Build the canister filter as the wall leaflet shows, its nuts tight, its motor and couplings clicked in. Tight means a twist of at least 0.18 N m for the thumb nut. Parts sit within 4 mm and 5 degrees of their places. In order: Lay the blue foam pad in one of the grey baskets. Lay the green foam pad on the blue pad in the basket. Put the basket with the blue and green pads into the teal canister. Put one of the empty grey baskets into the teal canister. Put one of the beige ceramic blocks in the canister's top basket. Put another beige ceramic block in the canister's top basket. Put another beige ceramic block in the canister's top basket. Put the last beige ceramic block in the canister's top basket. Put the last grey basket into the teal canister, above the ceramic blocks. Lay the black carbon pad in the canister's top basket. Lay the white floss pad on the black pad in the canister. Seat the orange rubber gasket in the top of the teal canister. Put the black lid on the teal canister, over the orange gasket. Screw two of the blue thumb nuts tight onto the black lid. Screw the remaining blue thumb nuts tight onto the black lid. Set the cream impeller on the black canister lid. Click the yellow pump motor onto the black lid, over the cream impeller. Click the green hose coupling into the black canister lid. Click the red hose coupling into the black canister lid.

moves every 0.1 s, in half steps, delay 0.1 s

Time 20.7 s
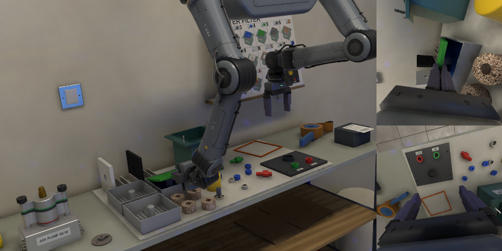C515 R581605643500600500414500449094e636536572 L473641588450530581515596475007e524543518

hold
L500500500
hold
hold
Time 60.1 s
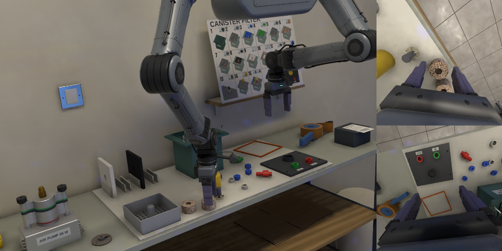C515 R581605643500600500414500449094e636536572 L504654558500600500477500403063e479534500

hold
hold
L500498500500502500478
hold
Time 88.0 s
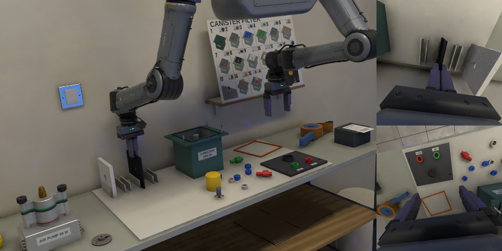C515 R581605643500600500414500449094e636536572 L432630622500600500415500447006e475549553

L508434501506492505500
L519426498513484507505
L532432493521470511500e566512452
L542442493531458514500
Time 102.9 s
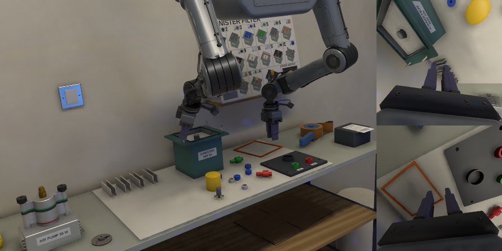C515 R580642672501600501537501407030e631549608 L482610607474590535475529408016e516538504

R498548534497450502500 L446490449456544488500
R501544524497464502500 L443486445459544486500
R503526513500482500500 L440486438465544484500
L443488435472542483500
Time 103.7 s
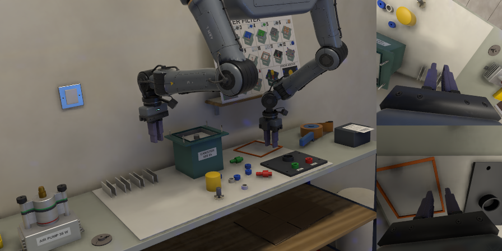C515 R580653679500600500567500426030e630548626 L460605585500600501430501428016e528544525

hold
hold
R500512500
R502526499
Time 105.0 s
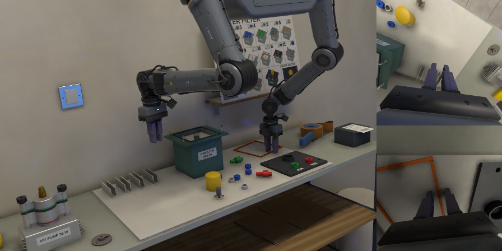C515 R580660678500600500567500425030e627548628 L460605585500600501431500428016e528544524

hold
hold
hold
hold
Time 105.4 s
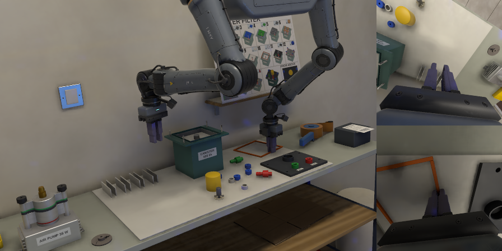C515 R580660678500600500567500425006e627548628 L460605585500600501431500428016e528544524

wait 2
R498474497
R491446492
R480428477502502503500
R465420461504504505500e522500440
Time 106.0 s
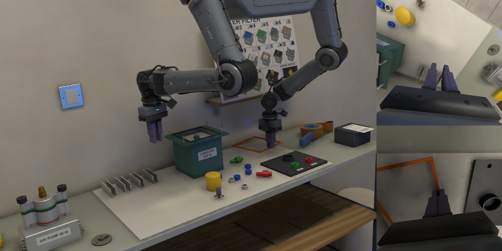C515 R578650676499600501566501425006e631548623 L460605585500600501431500428016e528544524

R456420448504504505500
R447422444505506506500
R447420444505506506500
R447422444504506505500
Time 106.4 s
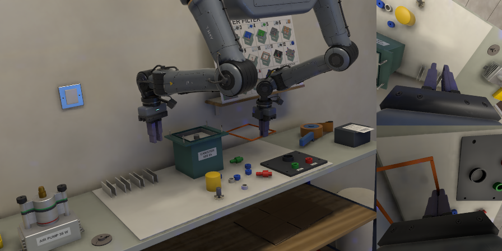C515 R569634666496600504563506423006e634548613 L460605585500600501431500428016e528544524

R440424445502506506500
R436426446502506506500 L500500500
R430434445501506504500
R423444446498504504500
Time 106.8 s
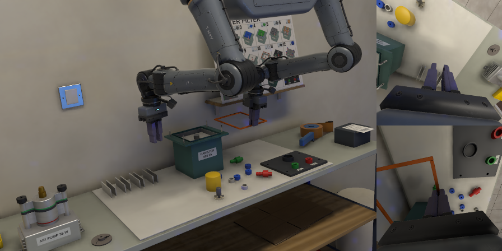C515 R554615652492599507559510420006e631548602 L460605585500600501431500428016e528544524

R416456449496502501500
R410468451496504498500
R405480452496504495500
R402488454496502495500
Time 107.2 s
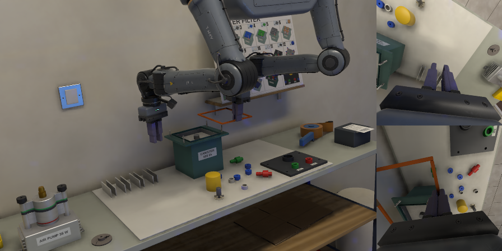C515 R534608641493600504557507418006e619551605 L460605585500600501431500428016e528544524

R400492458496504495500
R401496460495506494500
R412512464495506494500
R427530470496504495500
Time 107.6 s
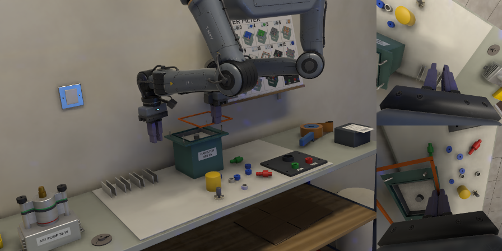C515 R515607633498600502554503416006e605553610 L460605585500600501431500428016e528544524

R457540483498504497500
R480540493
R496526498
R500508500
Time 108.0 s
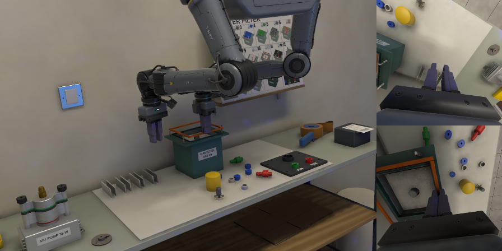C515 R506616629500600500552500415006e594552615 L460605585500600501431500428016e528544524

hold
hold
R501502502497500500500
R500506503
R498508501496500501500
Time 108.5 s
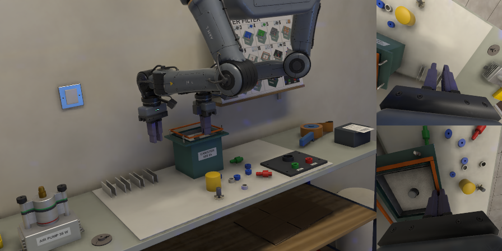C515 R506616630500600499552499415006e594552615 L460605585500600501431500428016e528544524

R498510501
R501510502
hold
R499502498
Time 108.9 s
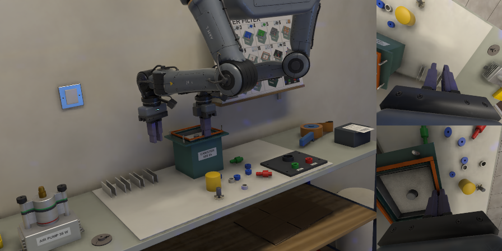C515 R506618630500600497553498415006e593552614 L460605585500600501431500428016e528544524

hold
R499502498500500497500
R502502499500500497514
R499502498500500497500
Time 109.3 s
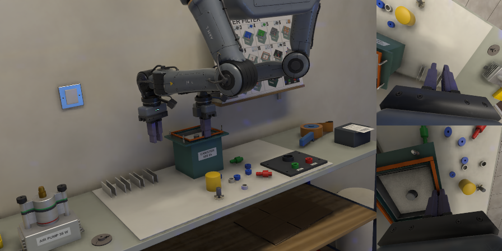C515 R506619630501600497552497415006e592552615 L460605585500600501431500428016e528544524

R502502499
hold
hold
R500500500
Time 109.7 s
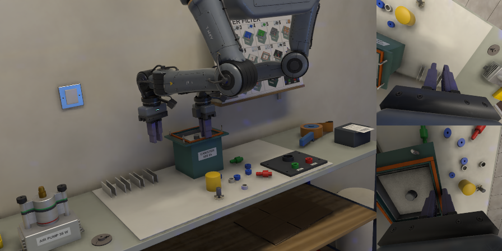C515 R506619629502600498552497415020e592552615 L460605585500600501431500428016e528544524

hold
hold
R503488500
R510474500500502500540
R530472500500508500540
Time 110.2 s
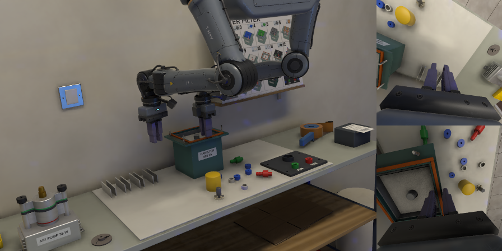C515 R507617629502600498552497415020e592552615 L460605585500600501431500428016e528544524

R554478501503514500540
R581492504503520500540
R596506507500524500530
R603516512500526500500
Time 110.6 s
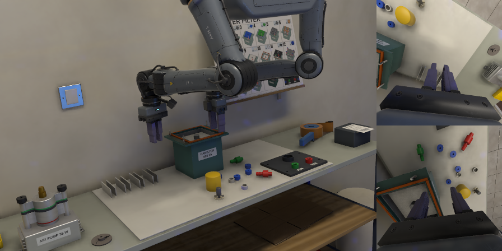C515 R521614630501600499541498409061e604553610 L460605585500600501431500428016e528544524

R603524517502526499500
R604532521502526499500
R600540522502526499500
R595546523502526499500
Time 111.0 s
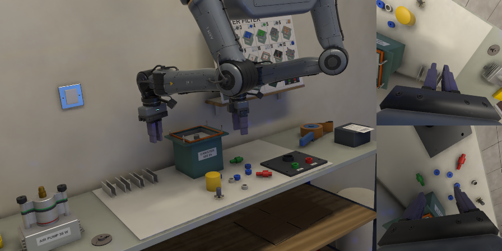C515 R544620634501600499522499402070e624550605 L460605585500600501431500428016e528544524

R594548524501526502500
R594552521501526502500
R593554520500526500500
R591554521502526499500e531480471
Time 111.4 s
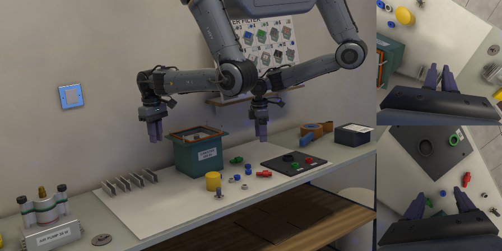C515 R565631639500600499502499400070e638545600 L460605585500600501431500428016e528544524

R590554519502526499500e525482473
R587556519501524502500e518488481
R579556520501522502500
R555546513500516500500
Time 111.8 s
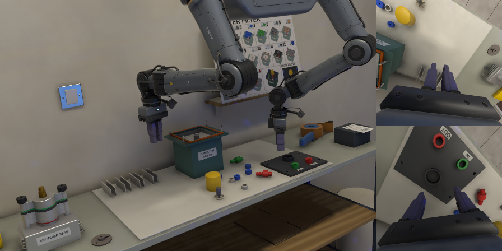C515 R585643643500600500482500402070e643542594 L460605585500600501431500428016e528544524

R529530505500508500500
R510514503
R504504502
hold
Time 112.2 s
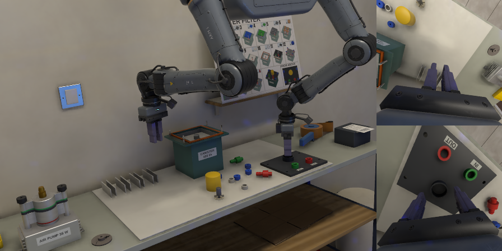C515 R591649645500600500477500403070e643542594 L460605585500600501431500428016e528544524

hold
R499514498
R499528498
R500536500
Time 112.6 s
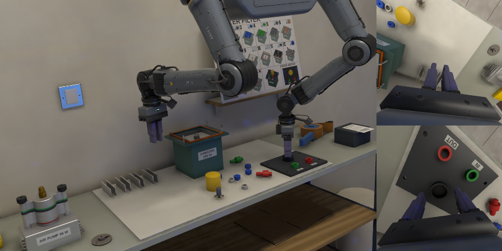C515 R591651644500600500477500403070e643542595 L460605585500600501431500428016e528544524

R502534499
R500520500
R500506500
hold
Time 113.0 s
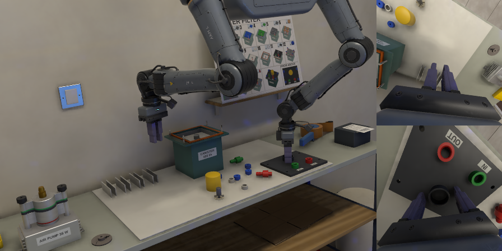C515 R591657645500600500477500403070e641544598 L460605585500600501431500428016e528544524

R500500500500500500466
R500500500
hold
hold
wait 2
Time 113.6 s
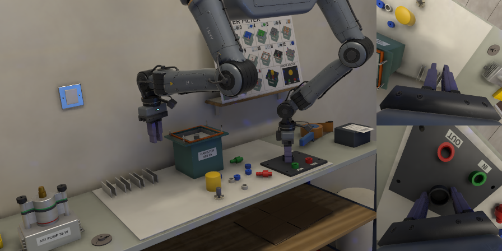C515 R591657644500600500477500403046e641544598 L460605585500600501431500428016e528544524

hold
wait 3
Re507498512
Re520494535
Re527492552
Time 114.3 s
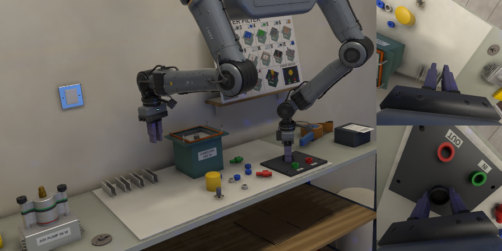C515 R591657644500600500477500403046e642543599 L460605585500600501431500428016e528544524

Re529490558
R500500500500500500500e525490562
Re521488564
Re516488563
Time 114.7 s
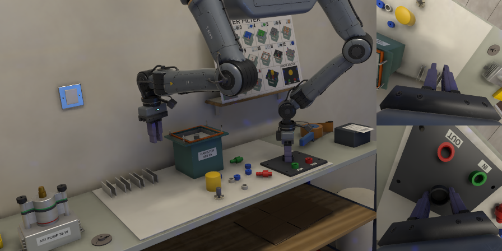C515 R591657644500600500476500403046e649540614 L460605585500600501431500428016e528544524

Re512488561
Re507488562
Re505486562
Re501486560
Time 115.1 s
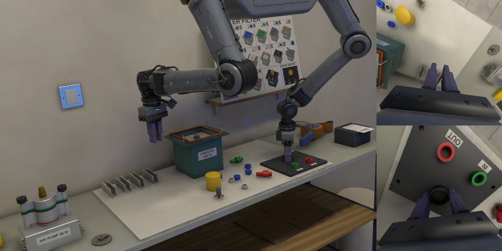C515 R591657644500600500476500403046e650538625 L460605585500600501431500428016e528544524

Re497486558
Re493486556
Re489486554
Re486486554
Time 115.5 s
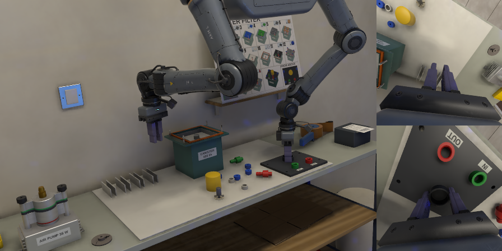C515 R591657644500600500476500403046e649534640 L460605585500600501431500428016e528544524

Re483486551
Re482488549
Re479488549
Re475486547
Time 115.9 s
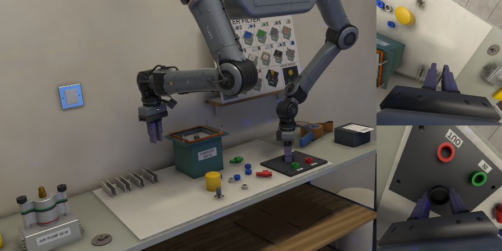C515 R591657644500600500476500403046e647532649 L460605585500600501431500428016e528544524

Re473486543
Re470486543
Re469488542
Re465488540
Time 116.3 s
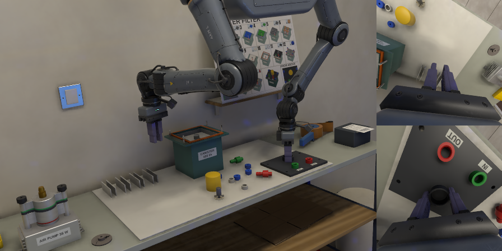C515 R591657644499600500476500403046e639528661 L460605585500600501431500428016e528544524

Re462488539
Re460488536
R499500498e457488536
R497486500e468482534
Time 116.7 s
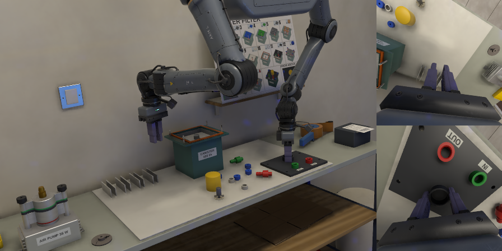C515 R591657645499600500476500403046e631525669 L460605585500600501431500428016e528544524

R494458499e499470528
R483430498500498500500e518462524
R462414496500498503500e515462523
R436410496499498506500e505468524
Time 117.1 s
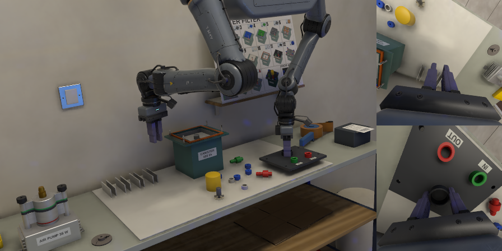C515 R588646644499600501477500403046e632518675 L460605585500600501431500428016e528544524

R425416494500496507500e493478520
R422420494500496507500e482484519
R422422494500496507500e475488519
R419422496500496507500e465490520
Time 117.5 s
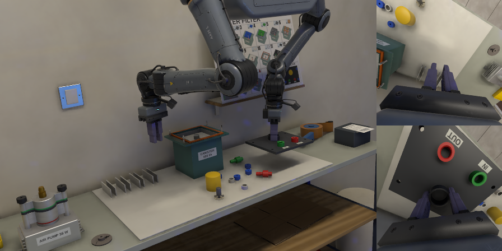C515 R572627643494600501480500402046e629514679 L460605585500600501431500428016e528544524

R418426498500496507500e453494518
R410434501499498506500e438498517
R405446505e418502515
R400458508497500500500e404502510
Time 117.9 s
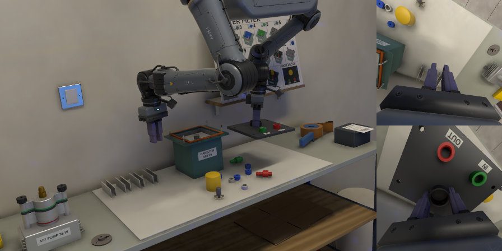C515 R555614643489599502482500402046e620513682 L460605585500600501431500428016e528544524

R397470513498502497500
R395480517498502494500e389494499
R393486519498502494500e385488495
R393490521500502493500e391490485
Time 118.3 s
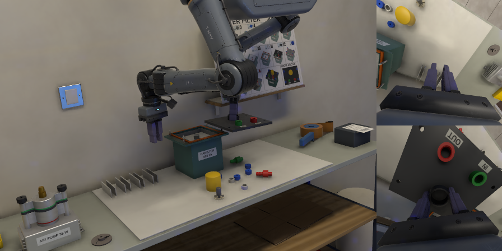C515 R533607645492600500481498402046e597513683 L460605585500600501431500428016e527544524

R395494520500502493500e397494473
R395498517501504494500e400492465
R393504519501504494500e400490458
R405508517499504496500e410492455
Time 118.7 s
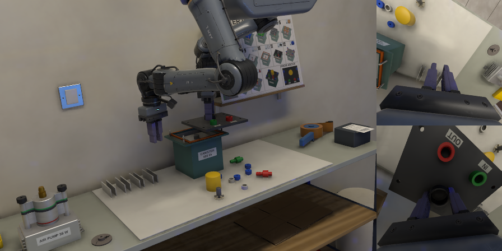C515 R509606650497600500479500402046e574511678 L460605585500600501431500428016e527544524

R427510513e431494459
R456510508502502499500
R484506505
R497500502
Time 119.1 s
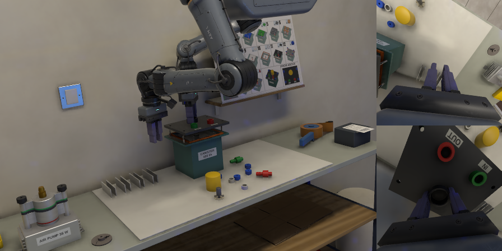C515 R492608652500600500477500403046e558510669 L460605585500600501431500428016e528544524

hold
hold
R500500500
R501502502
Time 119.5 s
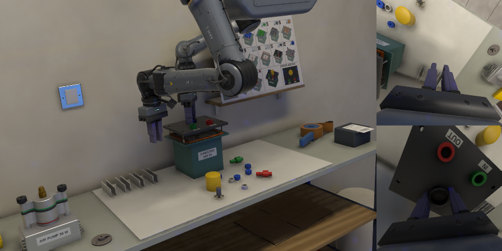C515 R492609653499600501476501403046e557510668 L460605585500600501431500428016e528544524

R501504502
R501506502
R500508500
R500510500
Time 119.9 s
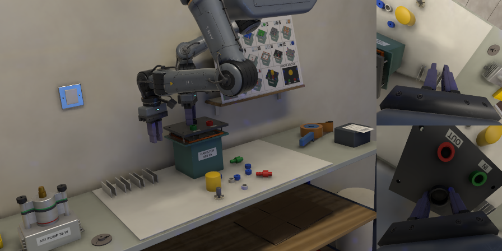C515 R492611653500600501477501403046e557511668 L460605585500600501431500428016e528544524

R500510500
R500508500
R499508498
R499508498
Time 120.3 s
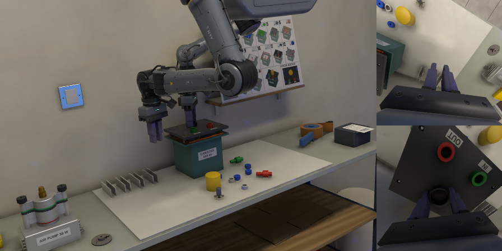C515 R492613653500600501476501403046e557512667 L460605585500600501431500428016e528544524

R500508500
R500508500
R500508500
R500506500
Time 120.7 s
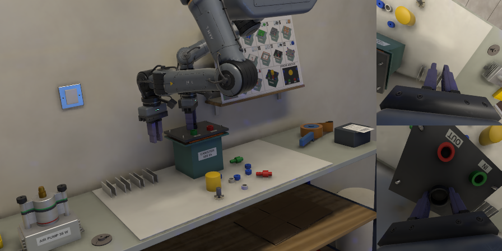C515 R492615653499600501477501403046e557513666 L460605585500600501431500428016e528544524

R500504500500500500520
hold
hold
hold
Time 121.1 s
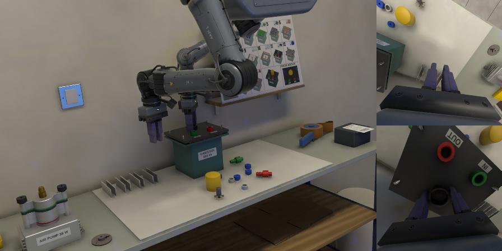C515 R492616653499600501476500403059e557513665 L460605585500600501431500428016e528544524

hold
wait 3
R500482500
R500458500500500500478
R500428503
